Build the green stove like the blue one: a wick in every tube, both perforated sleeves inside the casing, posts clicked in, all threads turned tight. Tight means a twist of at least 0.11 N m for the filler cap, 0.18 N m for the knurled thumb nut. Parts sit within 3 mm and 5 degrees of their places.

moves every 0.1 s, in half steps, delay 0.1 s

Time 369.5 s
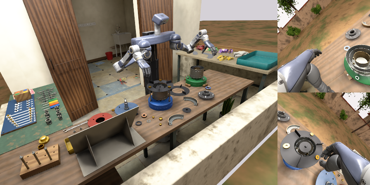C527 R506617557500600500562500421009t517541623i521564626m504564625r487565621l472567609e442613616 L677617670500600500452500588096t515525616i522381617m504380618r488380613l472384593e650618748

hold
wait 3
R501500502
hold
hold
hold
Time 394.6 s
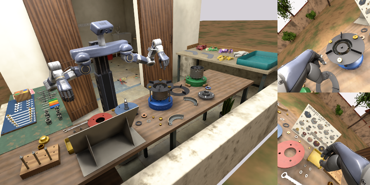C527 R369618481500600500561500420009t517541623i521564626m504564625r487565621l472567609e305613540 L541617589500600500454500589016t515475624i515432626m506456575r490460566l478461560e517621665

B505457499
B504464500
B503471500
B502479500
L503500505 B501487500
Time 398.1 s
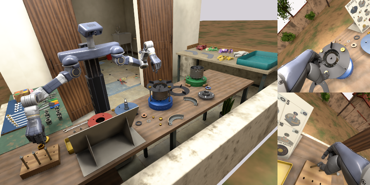C527 R355646411500600501533501406000t516540620i517553621m506543573r491540564l479539559e310615501 L526617577500600500454500589016t515475624i515432626m506456575r490460566l478461560e501621653

R499516487l500500501
hold
hold
hold
hold
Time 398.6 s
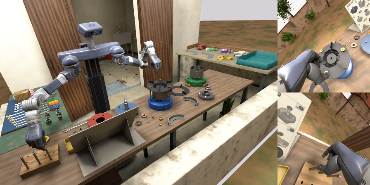C527 R355648409500600500532500405014t515526625i515567625m506543575r491540566l479539560e311616501 L526617577500600500454500589016t515475624i515432626m506456575r490460566l478461560e501621653

hold
R488508513
R479516523
R480524522
R489530511
R497534505
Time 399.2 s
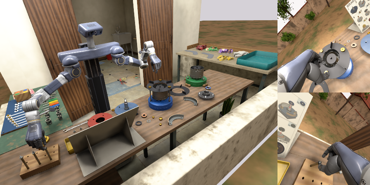C527 R352653413500600500532500405014t515526625i515567625m506543575r491540566l479539560e308620505 L525617577500600500454500589016t515475624i515432626m506456575r490460566l478461560e501621653

R499532502
R499518502
R499506502
hold
hold
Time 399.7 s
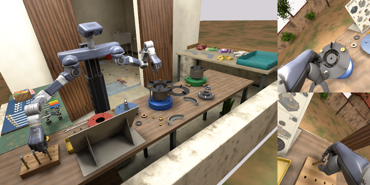C527 R351658413500600500532500405014t515526625i515567625m506543575r491540566l479539560e309623506 L526617577500600500454500589016t515475624i515432626m506456575r490460566l478461560e501621653

R499498502
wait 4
R499496502
hold
hold
hold
Rt500507500i500496500
hold
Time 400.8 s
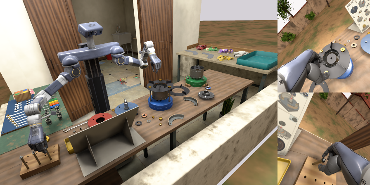C527 R351658413500600500532500405014t515527625i515567625m506543575r491540566l479539560e309622506 L526617577500600500454500589016t515475624i515432626m506456575r490460566l478461560e501621653

Rt500506500i500496500
Rt500505500i500496500
Rt500505500i500496500
Rt500505500i500495500
Rt500505500i500495500
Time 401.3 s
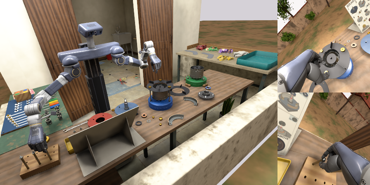C527 R351658413500600500532500405001t515536625i516560626m506543574r491540566l479539560e309622506 L526617577500600500454500589016t515475624i515432626m506456575r490460566l478461560e501621653

Rt500504499i500496499m500500499
Rt501508497i501493497m500500497r499500498l500500498
Rt502512495i502489495r500500497l501500497
Ri502490496m500500497r500500497
Rt501511496i502489497m500500497r500500497l501501497
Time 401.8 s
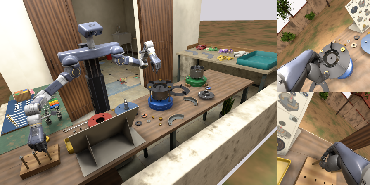C527 R351658413500600500532500405000t515538624i516558625m506543572r490540564l479539557e309623506 L526617577500600500454500589016t515475624i515432626m506456575r490460566l478461560e501621653

Rm500500497r500500497
Rm500500497r500500497l500500498
Rm500500497r500500497l500500498
R499486502
R499464502m500500497r500501497l500501498e493476494
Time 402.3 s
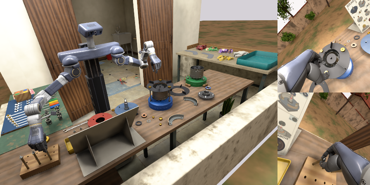C527 R351658413500600500532500405000t515538624i516558625m506544567r490540559l479540554e309622506 L526617577500600500454500589016t515475624i515432626m506456575r490460566l478461560e501621653

R499446504
R499438504m500500497l500501498
R501430502m500501498r499501499
R502420501
R499408502e498448483
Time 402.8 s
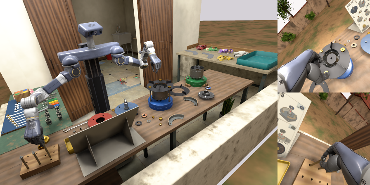C527 R352642413500600500532500405000t515538624i516558626m506544563r490541556l478541551e307613503 L526617577500600500454500589016t515475624i515432626m506456575r490460566l478461560e501621653

R498398501r500502499e501440482
R499392502e505436481
R499392502e509436482
R499394502e513436483
R499396502e517436484 Le501500498
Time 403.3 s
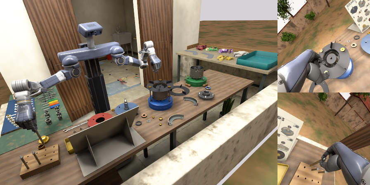C527 R351615413500600500532500405000t515538624i516558626m506545563r490543556l478541551e309596498 L526617577500600500454500589016t515475624i515432626m506456575r490460566l478461560e501621653

R499406502e518440488
R499426502
R499454504
R499478502
hold
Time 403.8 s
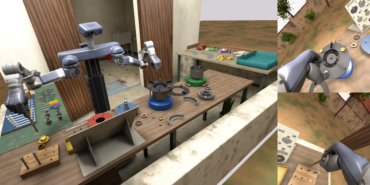C527 R352596413500600500532500405000t515538624i516558626m506545563r490543556l478541551e312585496 L526617577500600500454500589016t515475624i515432626m506456575r490460566l478461560e501621653

R498498501
Rt502510497i501489496
hold
hold
B499503500
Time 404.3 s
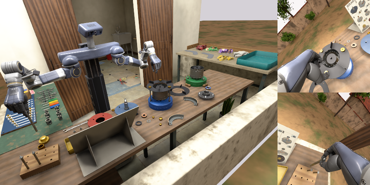C527 R351596413500600500532500405000t515538624i516558625m506545563r490543556l478541551e312585496 L526617577500600500454500589016t515475624i515432626m506456575r490460566l478461560e501621653

B498512500
B496524500
B493536500
B491546501
B490555501
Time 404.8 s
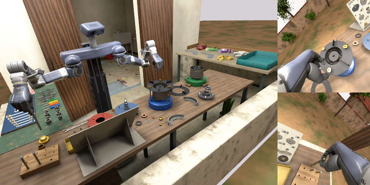C527 R360596420500600501532500405000t515538624i516558625m506545563r490543556l478541551e323585506 L534617585500600500454500589016t515475624i515432626m506456575r490460566l478461560e512621663

B489560501
B489562500
B489562500
B489559500
B490554501
